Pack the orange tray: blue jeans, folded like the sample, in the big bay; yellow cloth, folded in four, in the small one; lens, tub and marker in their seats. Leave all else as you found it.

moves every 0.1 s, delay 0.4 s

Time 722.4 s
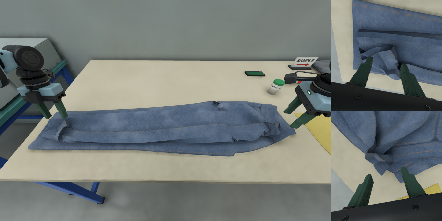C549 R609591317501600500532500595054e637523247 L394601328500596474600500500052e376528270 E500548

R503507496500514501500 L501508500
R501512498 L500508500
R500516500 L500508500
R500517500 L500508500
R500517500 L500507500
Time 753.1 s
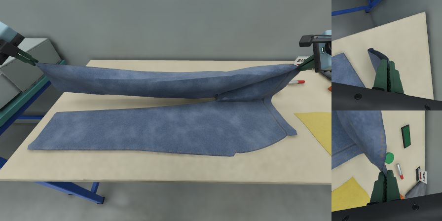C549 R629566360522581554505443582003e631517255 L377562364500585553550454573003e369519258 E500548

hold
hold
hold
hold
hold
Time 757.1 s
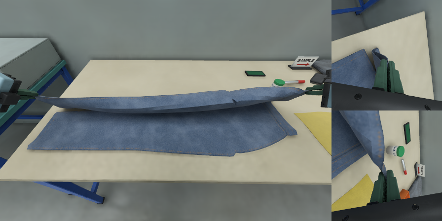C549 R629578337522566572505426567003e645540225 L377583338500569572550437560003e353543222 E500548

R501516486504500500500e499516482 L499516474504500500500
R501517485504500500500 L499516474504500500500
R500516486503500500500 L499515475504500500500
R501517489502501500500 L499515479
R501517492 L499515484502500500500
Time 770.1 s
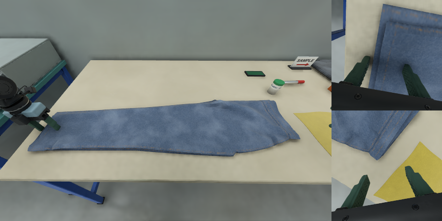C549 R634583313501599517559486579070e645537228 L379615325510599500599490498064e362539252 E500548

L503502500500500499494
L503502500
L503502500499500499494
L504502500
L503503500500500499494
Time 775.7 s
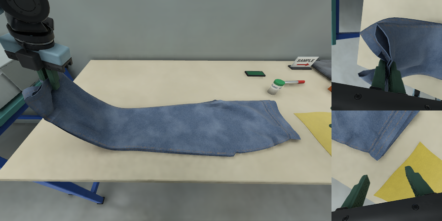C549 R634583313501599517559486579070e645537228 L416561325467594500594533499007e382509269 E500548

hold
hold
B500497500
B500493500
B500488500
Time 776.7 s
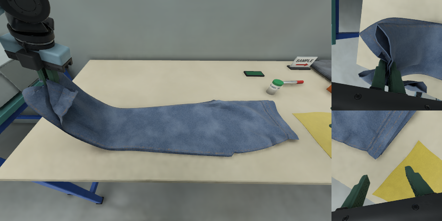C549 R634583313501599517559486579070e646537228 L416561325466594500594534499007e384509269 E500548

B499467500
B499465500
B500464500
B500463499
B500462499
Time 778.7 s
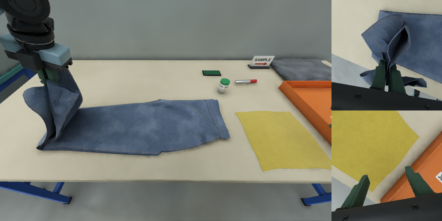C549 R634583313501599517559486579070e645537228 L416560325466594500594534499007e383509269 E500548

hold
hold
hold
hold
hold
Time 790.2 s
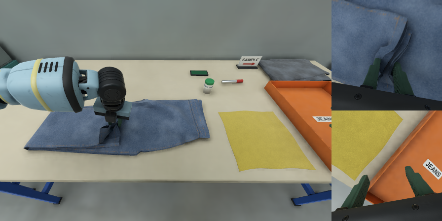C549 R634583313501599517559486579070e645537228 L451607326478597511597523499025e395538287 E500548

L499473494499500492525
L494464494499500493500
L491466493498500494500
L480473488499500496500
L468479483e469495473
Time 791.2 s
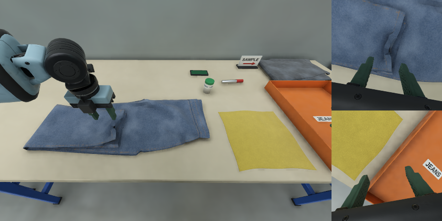C549 R634582313501599517559486579070e645537228 L443588317500600509600500500050e377530272 E500548

L463485481
L477491488
hold
L500500501
hold
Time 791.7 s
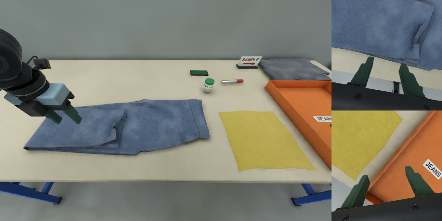C549 R634582313501599517559486579070e645537228 L422578307501600509600500499050e363530253 E500548

hold
B500503500
L500500500 B499508500
B498513499
B497518499
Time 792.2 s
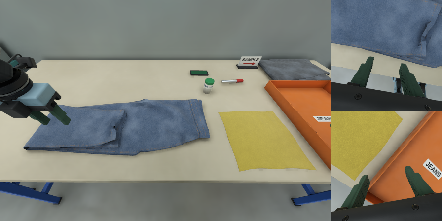C549 R634582313501599517559486579070e645537228 L420578306500600509600500499050e362530251 E500548

B496523499
B495527499
B495530499
B495533499
B494535499
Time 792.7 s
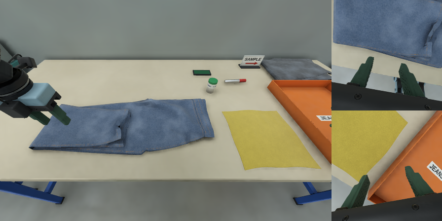C549 R634582313501599517559486579070e645537228 L420578306500600508600500499050e362530251 E500548

B494537499
B494537499
B494536499
B494535499
B495533499
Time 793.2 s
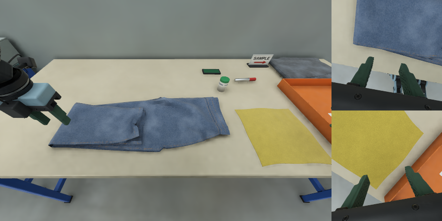C549 R634582313501599517559486579070e645537228 L420578306500600509600500499050e362530251 E500548

B495531498
B496527499
B496523499
B497518499
B498513499
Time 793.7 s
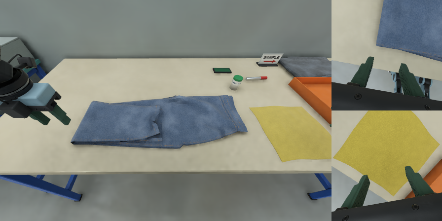C549 R634582313501599517559486579070e645537228 L420578306500600509600500499050e363530251 E500548

B499508500
hold
hold
R499501502500501500500 L501499500
R488504510498507501500 L498494498
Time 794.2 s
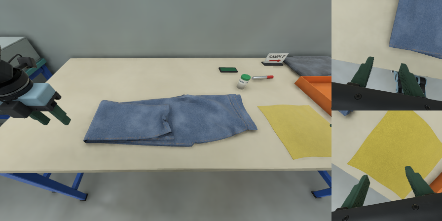C549 R634582313501599517559486579070e645537228 L420578306500600509600500499050e363530251 E500548

R475506519496513502500 L494490497
R469507524496516503500 L493488496
R469508525496517503500 L493487496
R470509524496517503500 L494487496
R470508524496516503500 L494487496
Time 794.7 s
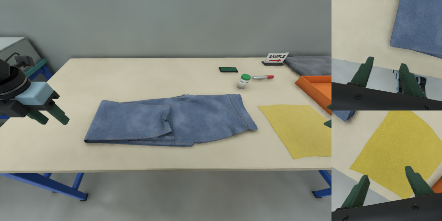C549 R629584317501599514567489573070e643533234 L419575305500600509600500499050e362530250 E500548

R469507524496516504500 L494487496
R469507524496517504500 L494487496500499500500
R469508524496517503500 L494487496
R469508525496516503497 L494487496
R469508525496516503497e475501532 L494487496
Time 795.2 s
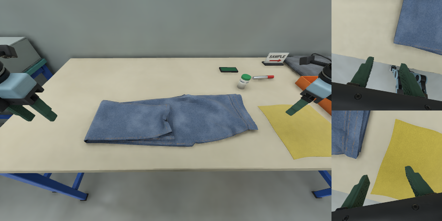C549 R613588330498600506587499550070e634524253 L416568303500600509600500499050e361528246 E500548

R471508523496516503500e477506528 L494487496
R479512515498513502500e484506519 L494487495
R488515508500509501500 L494487495
R492517504500508500500 L495487495
R492517503500508500500 L495487496
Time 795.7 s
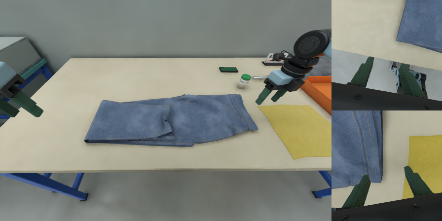C549 R597592343494600499598506520067e621523271 L413561301500600509600500500050e360527244 E500548

R492518504500507500500 L494488497
R492516504501507500500 L494488496
R495510502 L496492497
hold
R500500500500500500500
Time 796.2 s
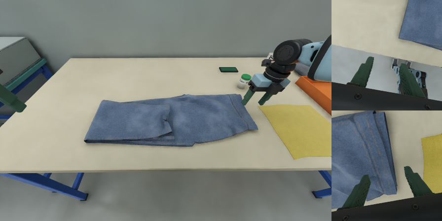C549 R591601346493600499600507504067e617526276 L410554298500600509600500500050e359526241 E500548

hold
R500501500
R500508501
R500516501500500501500
R500520501
R500519501500500501500
R500515501
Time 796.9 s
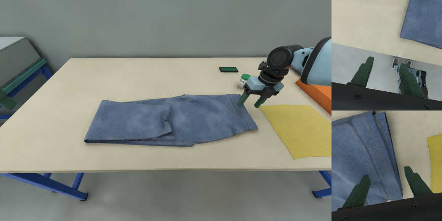C549 R590604347493600500600507500067e617527277 L409552298500600509600500500050e359526241 E500548

R500510500
R500507500
R500506500
hold
R500502500
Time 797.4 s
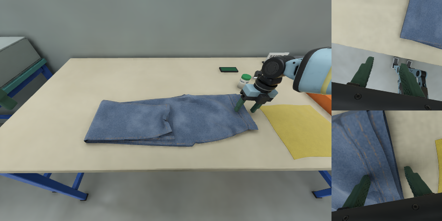C549 R590613347492600500600508501067e616532278 L409552298500600509600500500050e359526241 E500548

hold
hold
R499502500499500500494
R498502500499500500488
R497502500500500500500
R498502499500500501494
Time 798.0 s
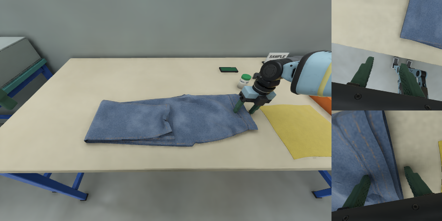C549 R590615347492600500600508500067e616532279 L409552298500600509600500500050e359526241 E500548

R498502499
R498502500500500501494
R497502500
R498502500500500501494
R497502500
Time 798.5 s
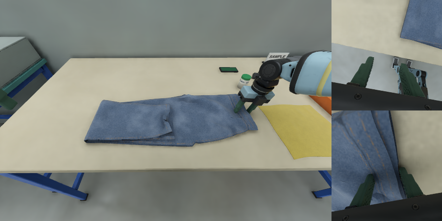C549 R588615347490599500599510501050e615532279 L409552298500600509600500500050e359526241 E500548

R497502500500501501493
R496502500500500502500
R497502499500500502494
R497502499
R497503500499500500493
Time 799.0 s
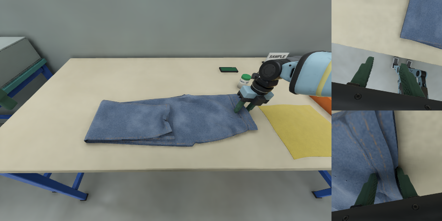C549 R586614347488599500599512500032e615533279 L409552298500600509600500500050e359526241 E500548

R496503500
R497503499500500499494
R497504499
R497504499500500500493
R496504499
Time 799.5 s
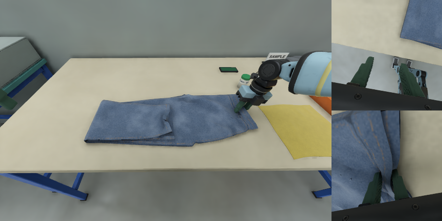C549 R585614347485599500599515500021e615533279 L409552298500600509600500500050e359526241 E500548

R496505500499500500494
R497505500499500500494
R498504499499500500495
R499500499500500500495
R499495499500500500495
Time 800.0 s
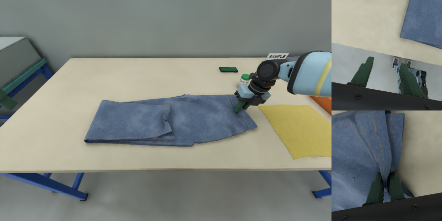C549 R583614348486599500599514500010e615533280 L409552298500600509600500500050e359526241 E500548

R499491499
R498489500
R499488500
R499488500
R499488500
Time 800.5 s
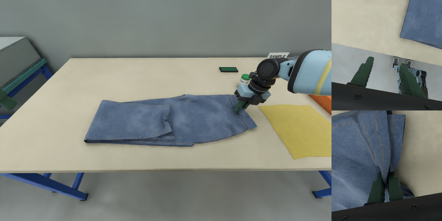C549 R582612347486599500599514500009e615531279 L409552298500600509600500500050e359526241 E500548

R499489500
R500493500
R500497500
hold
hold
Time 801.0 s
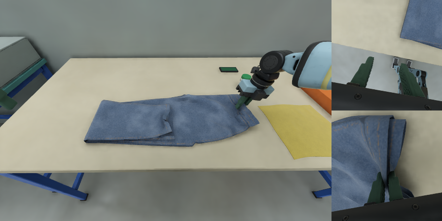C549 R582606347486599500599514500009e615528278 L409552298500600509600500500050e359526241 E500548

R496485500500500498500
R493470500500500496500
R491462500500500496500
R491464499499500496500
R492464500500500496500
R492465500500500496500
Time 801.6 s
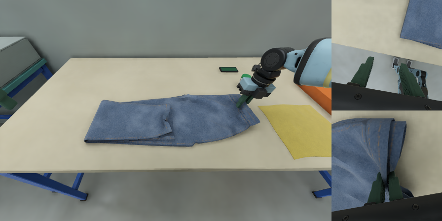C549 R581601347487599500599513500009e614524278 L408552298500600509600500500050e359526241 E500548

R489468499500500496500
R487473499500500496500
R486476500500500496500e488489504
R486477500500500496500e490495505
R486477499500500496500e490496505
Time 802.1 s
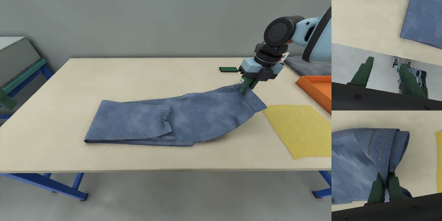C549 R576582347495600500600505500009e610515278 L409552298500600509600500500050e359526241 E500548

R486477499500500495500e489496505
R485475499500500495500e489500507
R486477499500500496500e493510509
R493487500e497513508
hold
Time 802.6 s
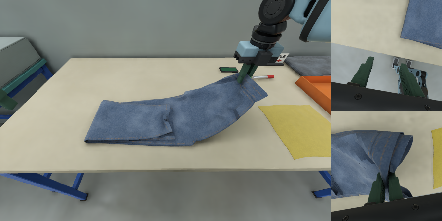C549 R568570347502600500600498500009e604511280 L409552298500600508600500500050e359526241 E500548

hold
hold
hold
hold
R500499500
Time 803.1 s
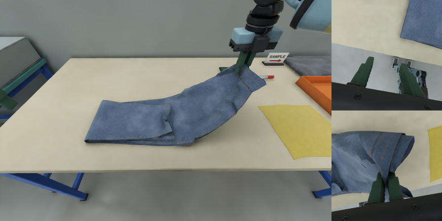C549 R564562347506600500600494500009e602515283 L409552298500600509600500500050e359526241 E500548

hold
hold
hold
hold
B500502500
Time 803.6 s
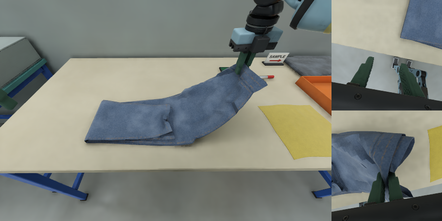C549 R564562347506600500600494500009e602514283 L409552298500600509600500500050e359526241 E500548

B500505500
B500508500
B500512500
B500515500
B500518500
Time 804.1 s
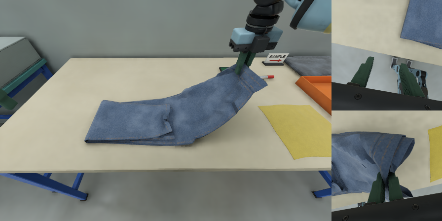C549 R564562347506600500600494500009e602514283 L408552298500600509600500500050e358526241 E500548

B500521500
R499499500500500499500 B500524499
B500527499
B500529500
B500532500
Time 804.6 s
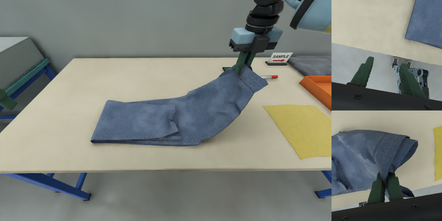C549 R564562347506600500600494500009e601514283 L408552298500600509600500500050e358526241 E500548

B500534499
B500535499
B500536500
B500538500
B500539499
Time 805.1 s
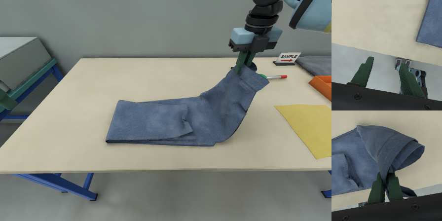C549 R564562347507600500600493500009e600514283 L408552298500600509600500500050e357526241 E500548

B500539499
B500539500
R501500499 B500540500
B500539499
B500538499
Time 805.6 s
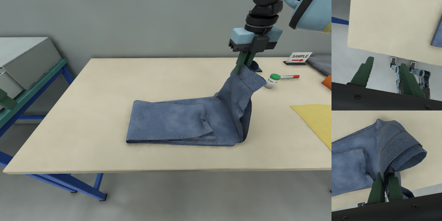C549 R564562347507600500600493500009e600514283 L409552298500600509600500500050e357526241 E500548

B500537500
B500536500
B500535499
B500533499
B500530500
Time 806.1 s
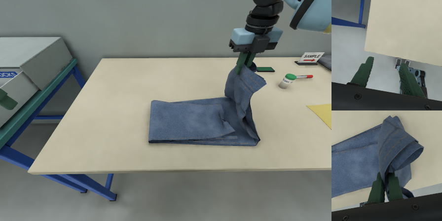C549 R564562347507600500600493500009e600514283 L409552298500600509600500500050e357526241 E500548

B500528500
B500526500
R500499500 B500523499
B500519500
B500516500
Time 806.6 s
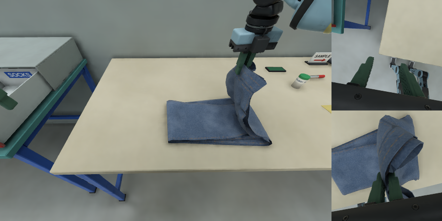C549 R564562347507600500600493500009e601514283 L409552298500600509600500500050e358526241 E500548

B500513500
B500510499
B500507500
hold
hold
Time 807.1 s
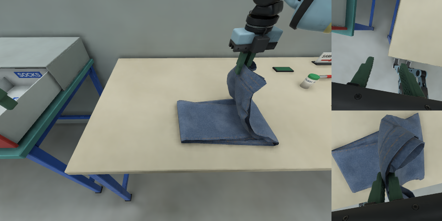C549 R564562347507600500600493500009e602514283 L409552298500600509600500500050e359526241 E500548

hold
hold
R500499500 B500501500
R501499500 B500502500
R503499500 B500504500
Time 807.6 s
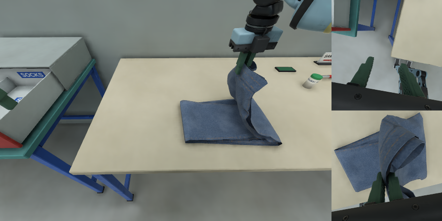C549 R564562347507600500600493500009e602514283 L409552298500600509600500500050e359526241 E500548

R505499500 B500505500
R506499500 B500507500
R508499500 B500508500
R510500500 B500510500
R511500500 B500511500
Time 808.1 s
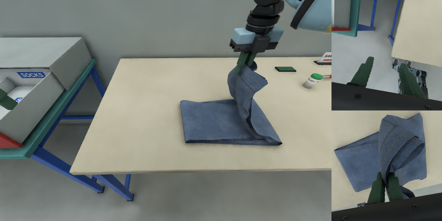C549 R565562347507600500600493500009e602514282 L408552298500600509600500500050e359526241 E500548

R512499500 B500513500
R513499500 B500514500
R514499499 B500515500
R514499500 B500515500
R515499500 B500516500
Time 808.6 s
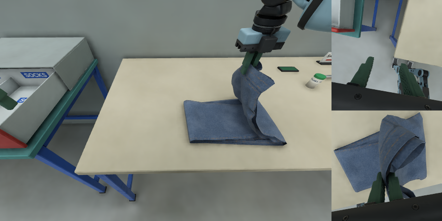C549 R570562347507600500600493500009e605515281 L409552298500600509600500500050e358526241 E500548

R516500500 B500516501
R516499500 B500516501
R516499500 B500516500
R516499500 B500517500
R516499500 B500516500
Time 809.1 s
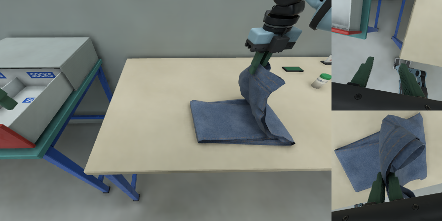C549 R578562347507600500600493500009e608515278 L408552298500600509600500500050e358526241 E500548

R514499500 B500515500
R514499500 B500515500
R514500500 B500514500
R512499500 B500513500
R511499500 B500512500
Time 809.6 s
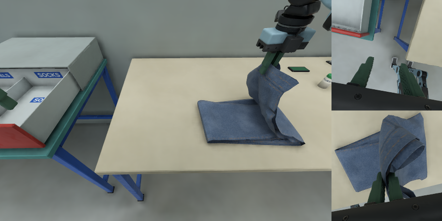C549 R587562347507600500600493500009e612516276 L409552298500600509600500500050e359526241 E500548

R510499500 B500510500
R509500500e503503499 B500508500
R507500500e503504499 B500507500
R505500500 B500506500
R503499500 B500504500
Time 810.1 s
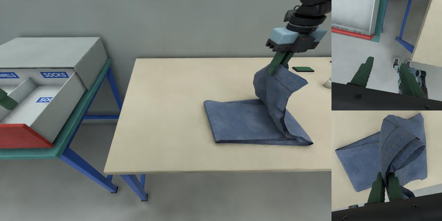C549 R593562347507600500600493500009e614516274 L409552298500600509600500500050e359526241 E500548

hold
hold
hold
hold
hold
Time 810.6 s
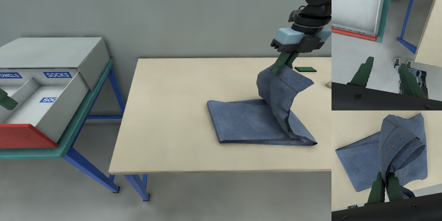C549 R596562347507600500600493500009e616517274 L409553298500600509600500500050e359526241 E500548

hold
hold
hold
hold
hold
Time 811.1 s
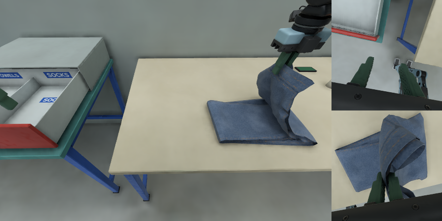C549 R596562347507600500600493500009e616517274 L409552298500600509600500500050e359526241 E500548

hold
R499500500
R494504499501500497500
R488508499502499494500
R484509499502499492500
R484509499502499492500
R485510499502499493500
